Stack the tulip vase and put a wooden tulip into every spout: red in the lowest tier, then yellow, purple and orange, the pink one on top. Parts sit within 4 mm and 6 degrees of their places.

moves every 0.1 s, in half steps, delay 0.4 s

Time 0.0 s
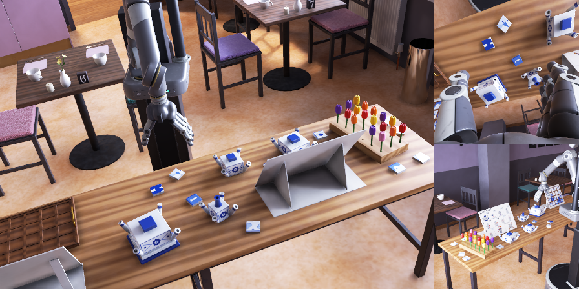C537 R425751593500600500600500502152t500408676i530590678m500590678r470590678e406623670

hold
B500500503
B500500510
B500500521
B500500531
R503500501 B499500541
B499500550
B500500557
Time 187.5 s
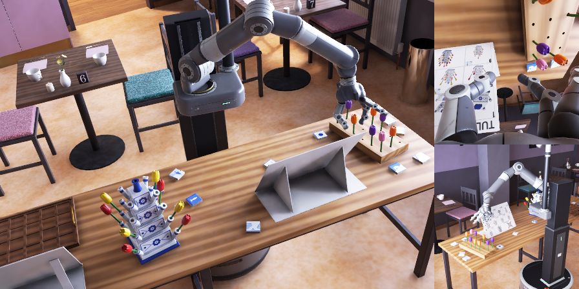C537 R616774627515597482597489524046t500464676i530624657m500534678r470625657e523653626

R528526514e521532513
R510514502
R502504499499500498500
hold
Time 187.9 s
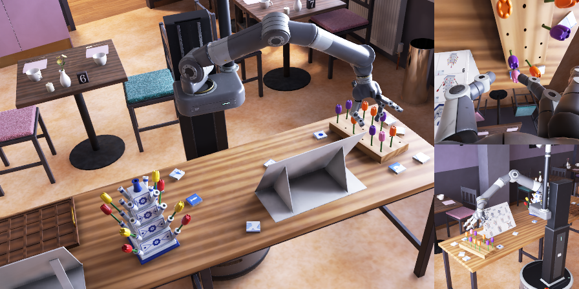C537 R635780639516597482596489526046t500464676i530624657m500534678r470625657e537669634

hold
hold
hold
R497512499t500505500m500495500
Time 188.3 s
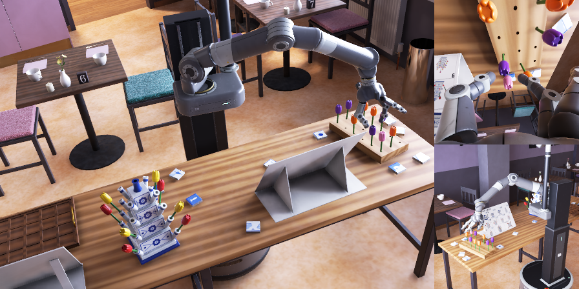C537 R639784641517597481596489526046t500464676i530624657m500534678r470625657e540674636

R497524497
R498536496500498500500t500505500
R501538497t500505500m500495500
R500532500t500505500m500496500
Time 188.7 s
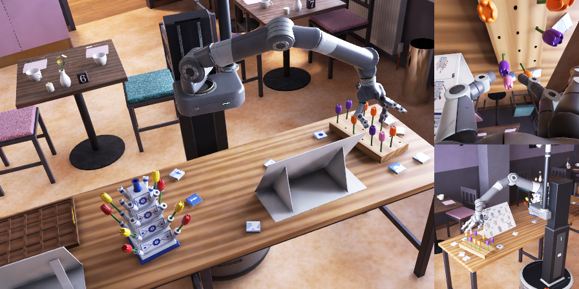C537 R639784641517597481596488526046t500464676i530624657m500534678r470625657e540674636

R501520502t500505500m500495500
Rt500505500m500496500
R498502501t500505500m500496500
Rt500505500m500496500
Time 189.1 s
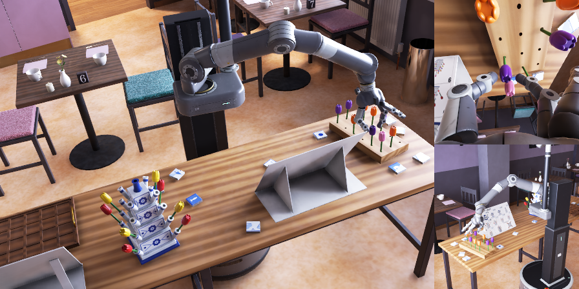C537 R639791640517597481596489527036t500469676i530624657m500529678r470625657e542677636

Rt500501500m500498500
R500496500t500504498i500497503m500492497r500497503
R500492500t500507497i500493506m500487495r500493506
R500472500t500509497i500493506m500485495r500493506
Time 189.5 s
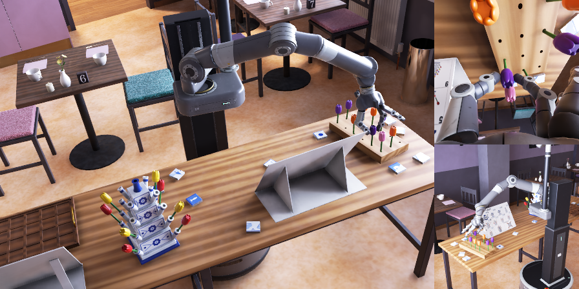C537 R639794640517597481596488527025t500475676i530624657m500524678r470625657e542679636

R497452499t500509497i500492506r500492506
R497438499i500492506r500492506
R494436496i500492506r500492506
R475446482i500492505r500492505
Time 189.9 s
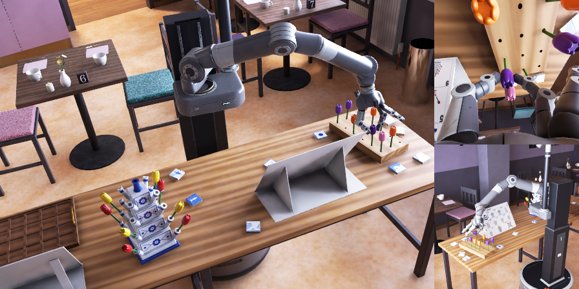C537 R639793640517597481596489527023t500476676i530620661m500522677r470621661e542678636

R457464470i500492505r500492505
R467482477i500492505r500493505e475472476
R488494492i500492505r500492505
Ri500493504r500495503
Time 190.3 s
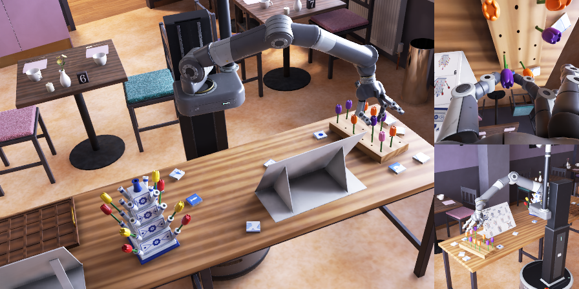C537 R638780640518597481595488527022t500476676i530611668m500522677r470612668e539671636

Rr500501499
R494496496r500501499
R464484476
R431470455i500498501r500497501
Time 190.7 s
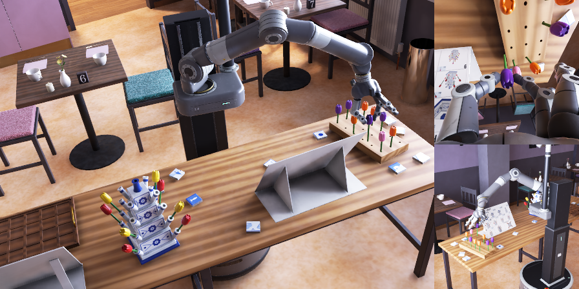C537 R632776636517597481596488527022t500476676i530602673m500522677r470602674e534664631

R413462443503502501500
R411464444504504505500r500496502
R414470445503504507500r500496502
R414470445501504508500
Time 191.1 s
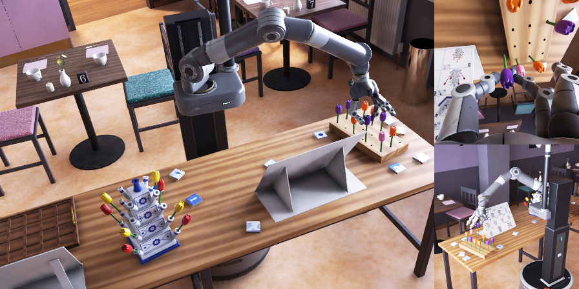C537 R627774633517597481596488527022t500476676i530599675m500522677r470602673e531662630

R411470444502504510500e435462475
R410472447504504509500
R412474446504504509500r500498500
R412474446504504509500
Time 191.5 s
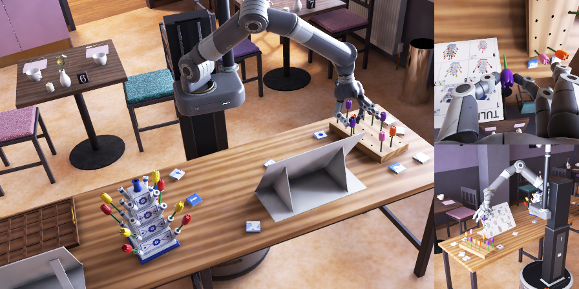C537 R610768622515597482596490525022t500476676i530597676m500522677r470598675e516648623

R410476447504504509500
R408476447502504510500
R408478447503504512500
R410478447503506512500
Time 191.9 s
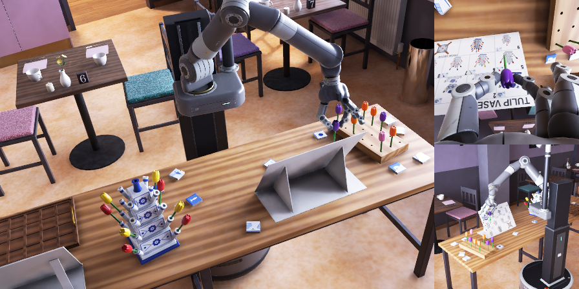C537 R588761608509598484597495522022t500476676i530597676m500522677r470595676e502639619

R410480445502506510500
R408482447504504509500e447480503
R408482447502504510500e451484501
R410482447503504512500e457486507
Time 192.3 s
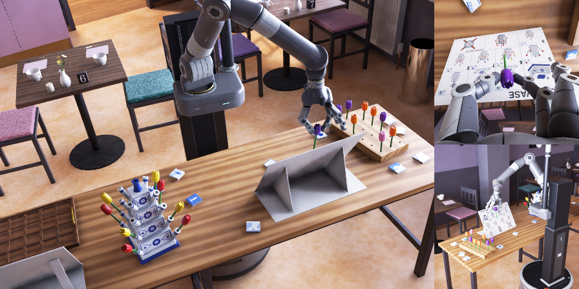C537 R568756597502599485598501519022t500476676i530597676m500522677r470595676e488632619

R410484447503504512500
R410484447502504510500
R408486445500506511500
R410488445501506513500
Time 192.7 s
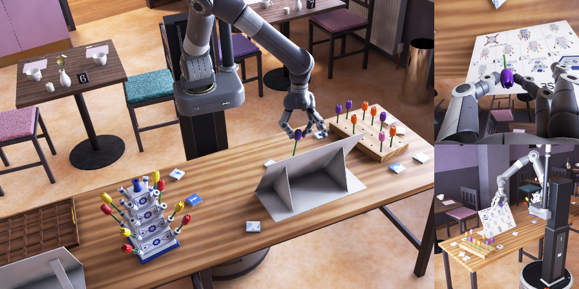C537 R547752585495599487598507516022t500476676i530597676m500522677r470595676e476627621

R411488444501504513500
R411488444500504511500
R410488445500504511500
R410488445500504511500
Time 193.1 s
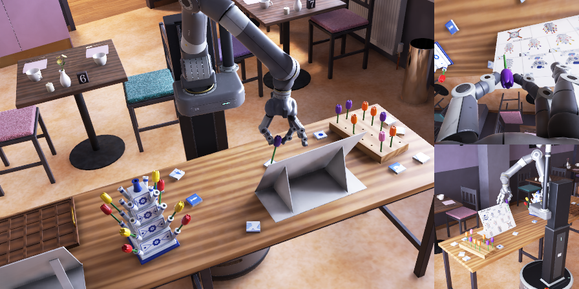C537 R527749574487599489598514513022t500476676i530597676m500522677r470595676e468624624

R411488442500504511500
R412488441500504511500
R412488441500504511500
R412490441500504511500
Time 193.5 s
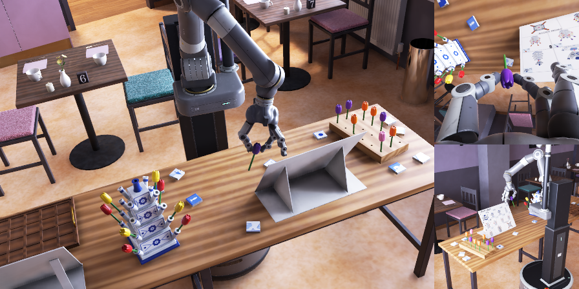C537 R507746561479597490597522511022t500476676i530597676m500522677r470595676e463623624

R412490441498504512500e478510479
R412488441498504510500
R412488439499504509500
R414490441499504509500
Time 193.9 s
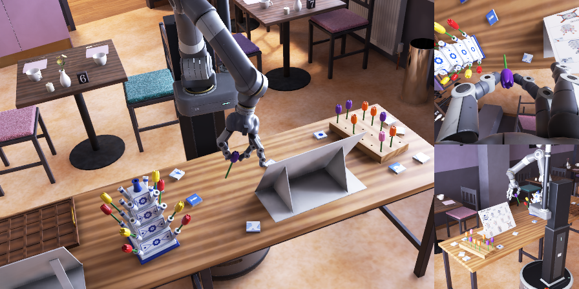C537 R487743548472596492596529508022t500476676i530597676m500522677r470595676e459624623

R415490438499504509500
R415490438499504509500
R416490440499502507500
R424494447500502504500
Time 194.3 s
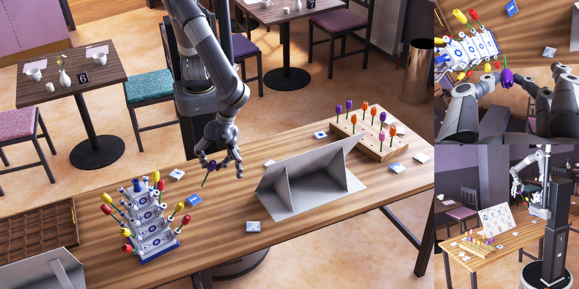C537 R468741535466594493594535505022t500476676i530597676m500522677r470595676e454626618

R444504465
R467512483499500503500
R488510496
hold
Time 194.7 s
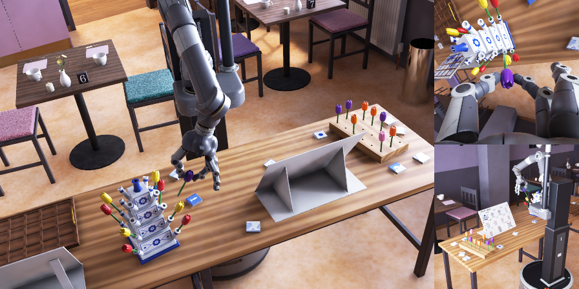C537 R449739522461592494592540503022t500476676i530597676m500522677r470595676e450631611

hold
hold
R489512505498498501500
R480526510499498503500
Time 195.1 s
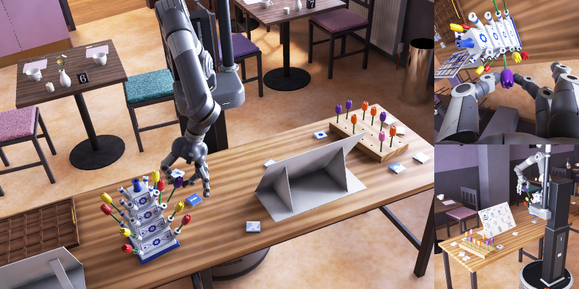C537 R443741519460591494591541503022t500476676i530597676m500522677r470595676e448633608

R478530509
R483530505
R481534506
R479536507e483510490
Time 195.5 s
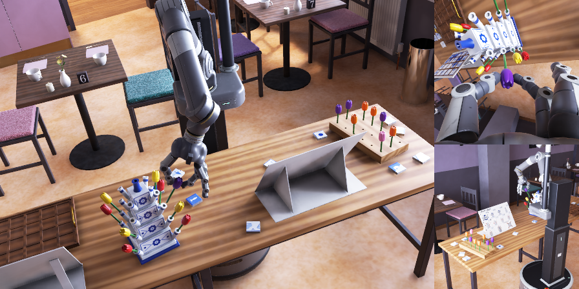C537 R442741519459591493591541503022t500476676i530597676m500522677r470595676e448633608

R481534506
R483530505
R490518502
hold
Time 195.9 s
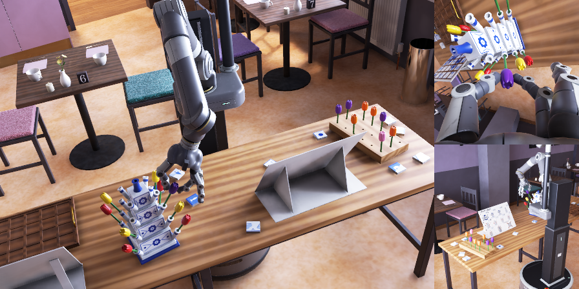C537 R437750521458591493591542503022t500476676i530597676m500522677r470595676e446634607

hold
hold
R500500500t500505498m500493498
R500502500t500501500m500499500
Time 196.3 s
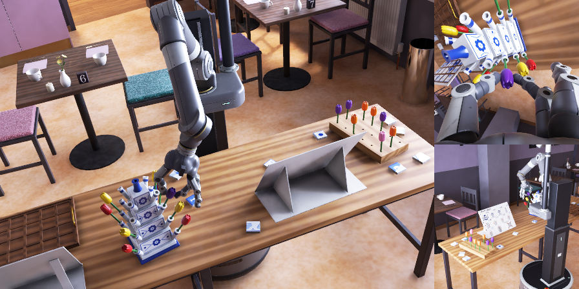C537 R434755522459591493591542503022t500476676i530597676m500522677r470595676e444636605

Rt500498500m500501500
Rt500497500m500503500
R500498500t500496500m500503500
R502494499t500491500i500508496m500508500r500509496
R514476496t500491500i500516491m500509500r500516492
R526458495i500520487r500517491
R532454498t500496500i500516488r500516489
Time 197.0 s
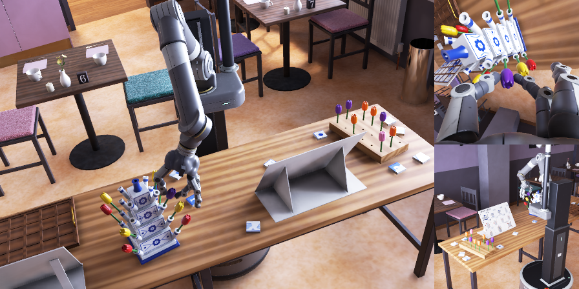C537 R434755522459591493591542503026t500474676i530597676m500524678r470595676e444636605

R535462505500498500500i500510492r500515489
R551478522498496496500i500508493r500511491
R572490541498494494500i500508493r500507494
R586496555498492494500i500505496
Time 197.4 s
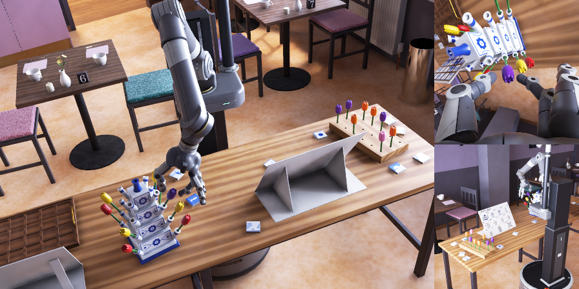C537 R437750521459591493591542503043t500466676i530612668m500532678r470608669e445634607

R583498554498492494500i500505496
R551500533i500505496r500501499
Ri500503497
Ri500502498
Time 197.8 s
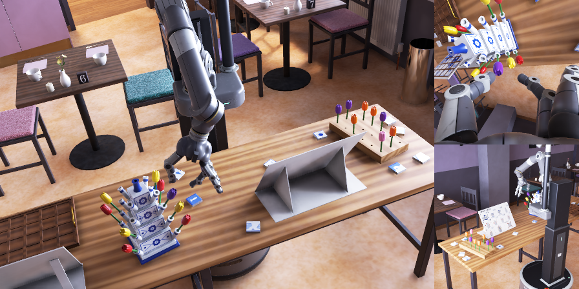C537 R448745526461592491592540506046t500464676i530618663m500534678r470623659e449630612

hold
R507500506499498498500
R539502527498496496500
R573504550498492494500
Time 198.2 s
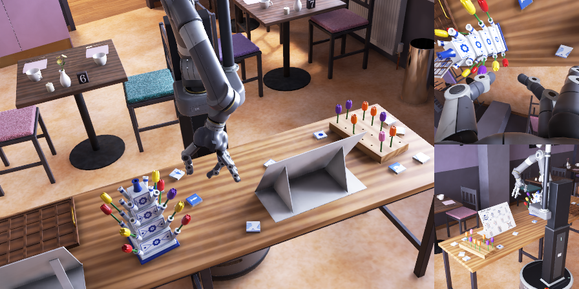C537 R460744533463592488592538508046t500464676i530623659m500534678r470624657e452627617

R588502561497490493500
R591504562496490491500
R588508561496490491500e514486529
R588508561497488493500e513488525
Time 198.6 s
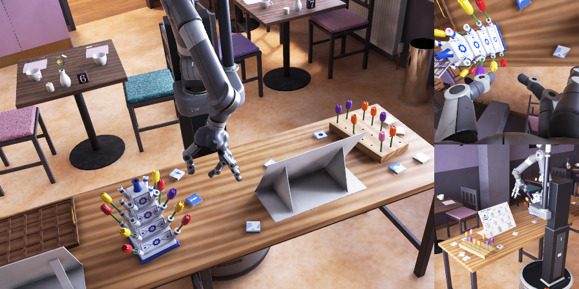C537 R461745534464593487593537509046t500464676i530624657m500534678r470624657e453626619

R588508561497488493500
R589510562496490491500
R587512563498488490500
R586512561498488490500
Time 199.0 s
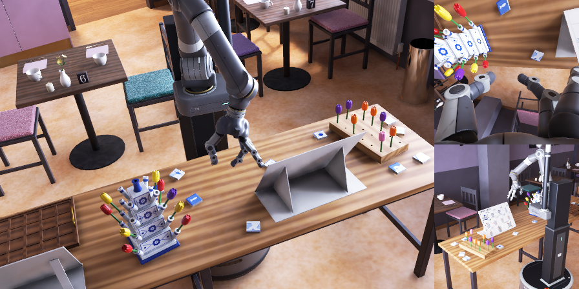C537 R483746548471594481594532516046t500464676i530624657m500534678r470624657e457622626

R586512559496488491500
R588512561495488489500
R586514561495488489500
R586516561496488491500
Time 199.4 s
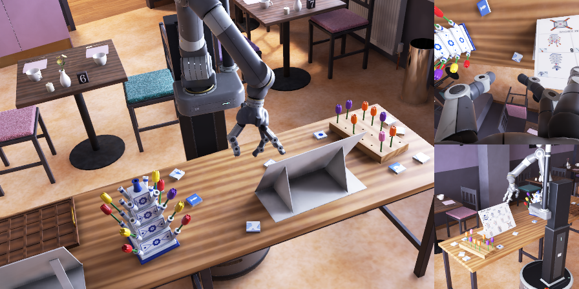C537 R503748562479595476593527523046t500464676i530624657m500534678r470624657e462621631

R586516561496488491500
R586516561496486491500
R587518563498486490500
R586518561497488488500e536514483
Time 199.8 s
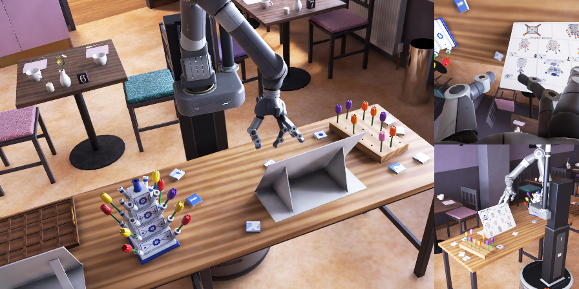C537 R522751575488595471593521530046t500464676i530624657m500534678r470624657e467620632

R586518561495488489500e541516483
R586518561496486491500
R586518561496486491500
R585520562496488491500
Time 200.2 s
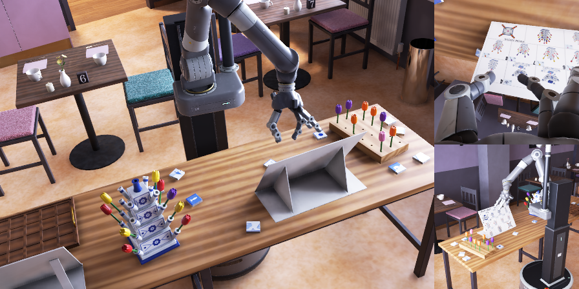C537 R542755589496595468591517539046t500464676i530624657m500534678r470624657e475623630

R584520560495488489500
R586520559495488489500
R586518561496488491500
R586520561496488491500
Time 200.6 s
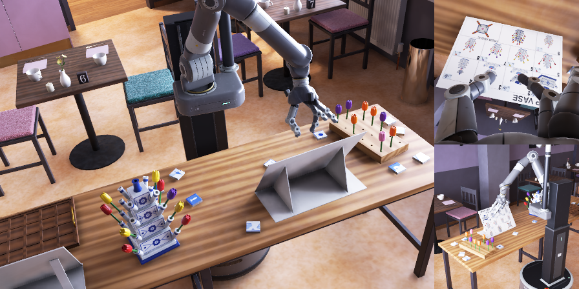C537 R561759602506593465588512547046t500464676i530624657m500534678r470624657e485627627

R586520559496488491500
R586520559496488491500e560538509
R586520559496488491500e559540512
R586520559496488491500e560540518
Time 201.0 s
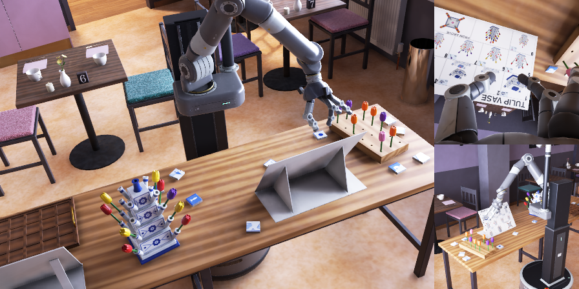C537 R581764616515592463584508553046t500464676i530624657m500534678r470624657e499633627

R586520559496488491500
R588520559496490491500
R588520559496490491500
R588518559496490491500
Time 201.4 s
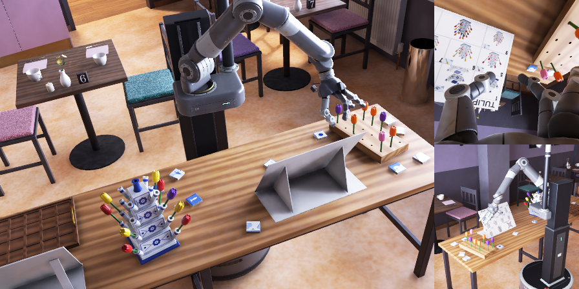C537 R600768629523589462580505560046t500464676i530624657m500534678r470624657e513642630

R587518557497490493500
R588520559500492494500
R587520557e551568539
R587520557e549574544
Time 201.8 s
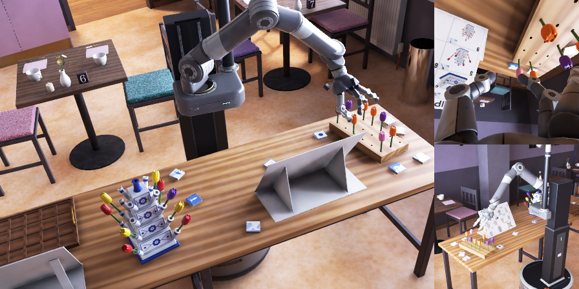C537 R620773642531587461575502566046t500464676i530624657m500534678r470624657e527652637

R586520555e546578552
R577520550e540578553
R552522530
R527522513
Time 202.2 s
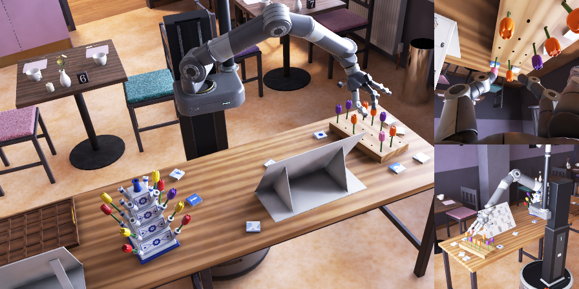C537 R639777656536585462572501569046t500464676i530624657m500534678r470624657e539665646

R510512502
R502504499
hold
hold
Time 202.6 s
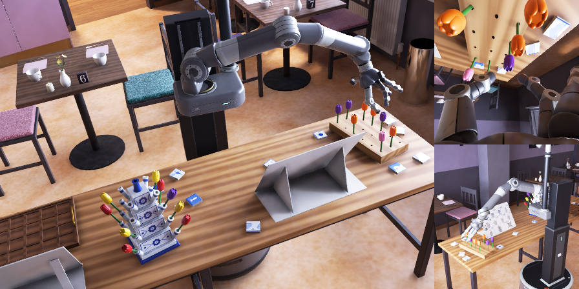C537 R655782666535585462572501569046t500464676i530624657m500534678r470624657e547682656

hold
hold
R502512495t500505500m500495500
R507526491497500499500
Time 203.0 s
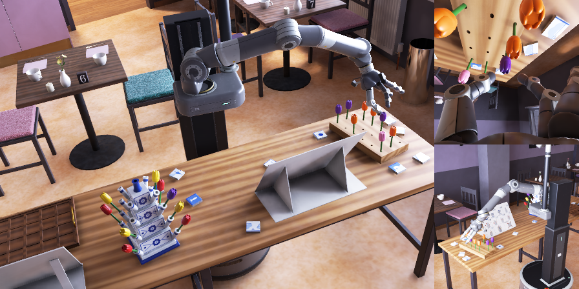C537 R656784667536585462572500570046t500464676i530624657m500534678r470624657e548684657

R505538491t500505500
R501540497t500505500m500495500
R498532501t500505500m500495500
R498520501t500505500m500495500
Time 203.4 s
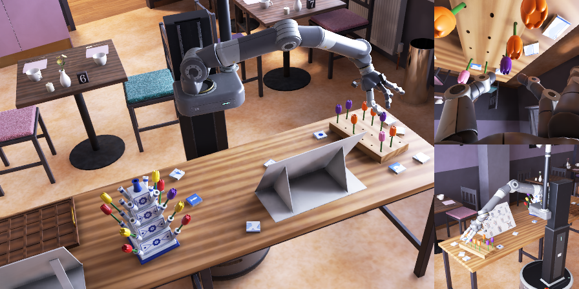C537 R656786666537585462572500570043t500466676i530624657m500532678r470624657e548685657

Rt500505500m500495500
R500502500t500505500m500495500
Rt500505500m500495500
Rt500501499m500498499
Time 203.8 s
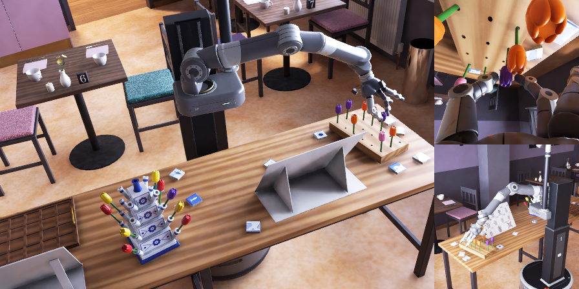C537 R657794665537585461572501570031t500472676i530624657m500526678r470624657e550690658

R498496501t500504498i500497503m500492497r500497503
R498492501t500507497i500493506m500486495r500494505
R500470500t500509497m500486495r500493506
R500450500t500509497i500492506m500486495r500492506
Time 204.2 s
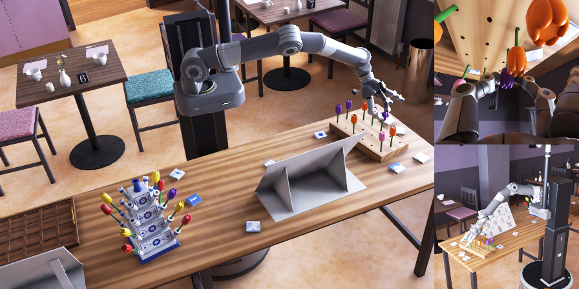C537 R657794665537584461572500570024t500476676i530624657m500523679r470624657e550691658

R497436499i500492506r500492506
R491440495i500492506r500492506
R471454477i500492505r500492505e480448467
R445472458i500492505r500492505
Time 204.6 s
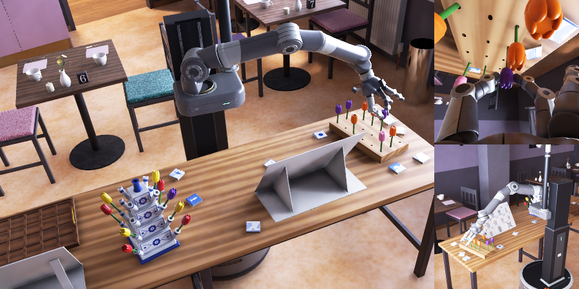C537 R657790665537584461572500570022t500476675i530618663m500522678r470619662e550689658

R427478444503504501500i500493504r500492505
R414478439505508502500i500492504r500492505
R411476438505508502500r500492504
R410476436503508503500i500494503r500493504e445436447
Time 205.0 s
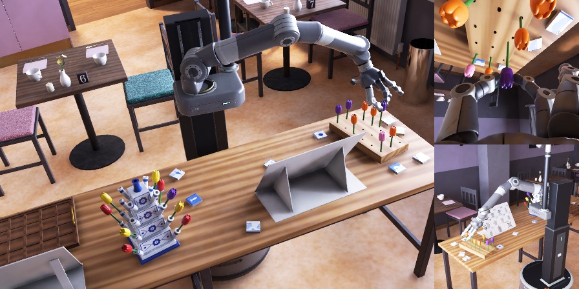C537 R652779662537584461572500570022t500476675i530608669m500522678r470609669e546678655

R410476436504510505500i500494503r500494503
R417478442504510505500
R448486463503506503500
hold
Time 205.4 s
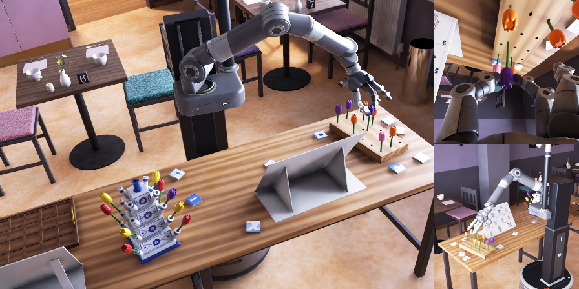C537 R634774649536585462574498567022t500476675i530600674m500522678r470600674e536662643

hold
hold
R461488473501506502500
R423478446503510503500
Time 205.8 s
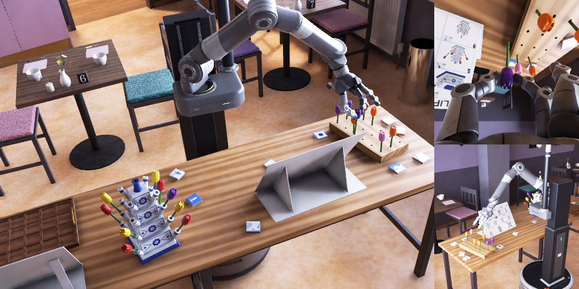C537 R620770639533587463578498563022t500476675i530595676m500522678r470595676e525651634

R408472437505510502500
R408472437508510503500e423450467
R411474438506510504500e423454472
R409474438506510504500
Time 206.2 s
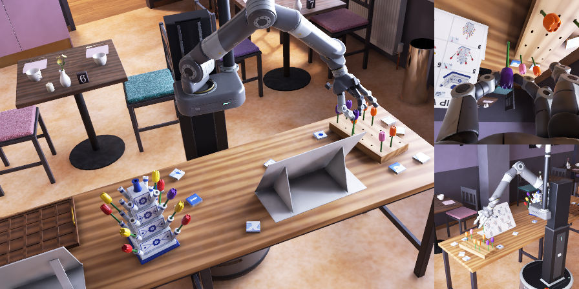C537 R615769635531587462580498561022t500476675i530595676m500522678r470595676e523649634

R407474439506512504500
R409472438506512504500
R412472439507512506500
R409472438507512506500
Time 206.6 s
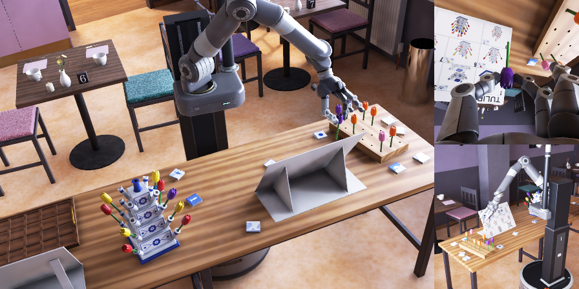C537 R595763622527589464583497555022t500476675i530595676m500522678r470595676e506637628

R409472438506512504500
R409472438506512504500
R410472440506512504500
R410472440506512504500
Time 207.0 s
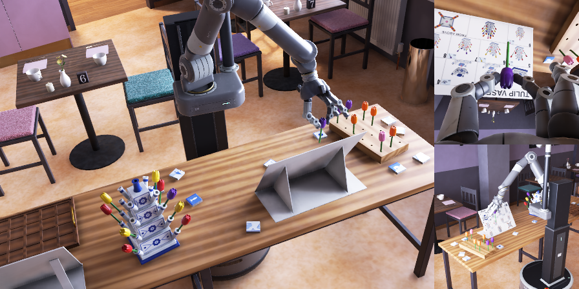C537 R575757609522592466588497547022t500476675i530595676m500522678r470595676e489628628

R408472441506512504500
R408472441506512504500e449484534
R410472440506512504500
R409472438506512504500
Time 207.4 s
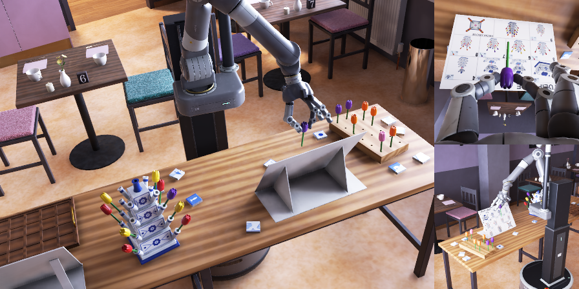C537 R555751596517593469592496540022t500476675i530595676m500522678r470595676e473621633

R410472440506512504500
R411472442506512504500
R411472442505512502500
R408472441503512503500
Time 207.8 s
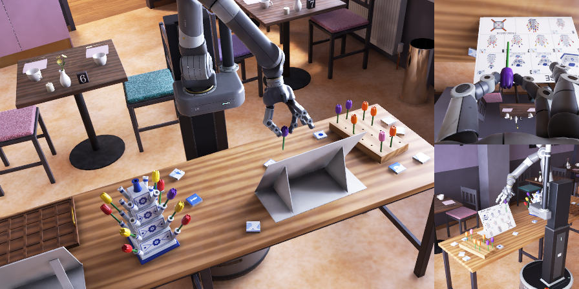C537 R535745583513595472595497531022t500476675i530595676m500522678r470595676e462617642

R408472441504512505500
R408474441506512504500
R408476441505512502500
R408476441503512503500
